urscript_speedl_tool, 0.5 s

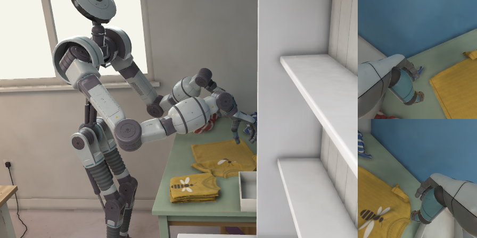R 268 733 1617, 0 100 -1, 98 0 19, 46, tips 21 25 153, 30 91 154, 6 91 154. L 220 731 1997, -1 100 0, -98 -1 -18, 45, tips 21 -25 153, 30 -91 154, 6 -91 154. Base. Camera 1685, -2 35 94, 100 7 0

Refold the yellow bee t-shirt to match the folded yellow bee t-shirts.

speedl(in_tool([-0.011, 0.026, 0.157, 0.00, 0.00, 0.02]), a=5) # right
rq_move(157) # right
set_thumb([0.000, 0.000, 0.000]) # right
set_index([0.000, 0.000, 0.000]) # right
set_middle([0.000, 0.000, 0.000]) # right
speedl(in_tool([0.061, -0.006, 0.158, -0.01, 0.01, 0.06]), a=5) # left
rq_move(158) # left
set_thumb([0.000, 0.000, 0.000]) # left
set_index([0.000, 0.000, 0.000]) # left
set_middle([0.000, 0.000, 0.000]) # left
set_base([0.000, 0.000, 0.000])
